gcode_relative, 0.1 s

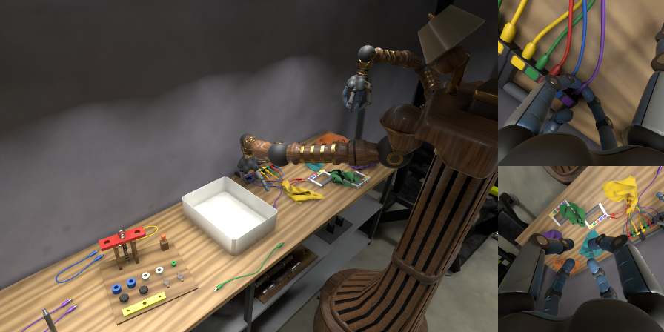R 506 -213 486, 1 0 -100, 99 14 1, 44, tips 0 -32 178, 31 0 179, 0 31 178, -32 0 179. L 836 209 21, -1 -14 -99, -100 4 0, 163, tips 0 148 155, 15 3 177, 0 -34 132, -13 3 177. Base. Camera -287 1387 1170, 58 -60 -54, -69 -72 5

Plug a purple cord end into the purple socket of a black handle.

T1 G91 G1 X0.0 Y0.0 Z0.0 A0.0 B0.0 C0.0 S43.6
T2 G91 G1 X0.9 Y-0.1 Z-0.2 A0.0 B0.0 C0.0 S163.1
